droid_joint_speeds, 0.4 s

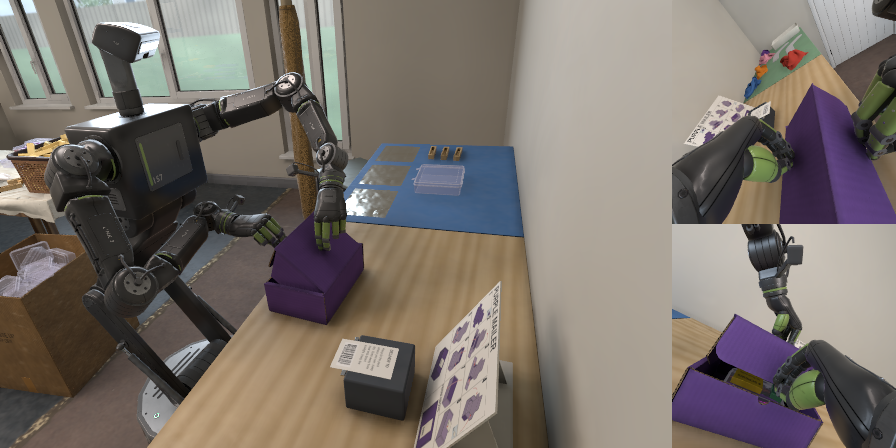R joints 43 22 -88 125 -36 -98 89, 436 -8 125, 68 10 -73, 73 -10 67, 0, tips 16 41 123, 23 50 124, 6 48 124, -10 41 60, -21 41 54. L joints 107 18 -129 77 -21 27 124, 556 -4 145, 1 -14 -99, -34 93 -13, 0, tips 15 -43 124, 24 -52 125, 7 -51 125, -10 -41 61, -21 -41 55. Torso joints 419. Base. Camera 971 -785 658, -39 80 -46, 91 40 -8

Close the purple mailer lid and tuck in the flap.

[-0.11, -0.02, -0.21, -0.32, -0.60, 0.08, 0.28, 1.00, 0.000, 0.000, 0.000, 0.000, 0.000, 0.000, 0.000, 0.000, 0.000, 0.000, 0.000, 0.000, 0.000, 0.000, 0.000, -0.01, 0.02, -0.02, 0.08, -0.01, -0.08, 0.00, 1.00, 0.000, 0.000, 0.000, 0.000, 0.000, 0.000, 0.000, 0.000, 0.000, 0.000, 0.000, 0.000, 0.000, 0.000, 0.000, 0.000, 0.000, 0.000, 0.000]
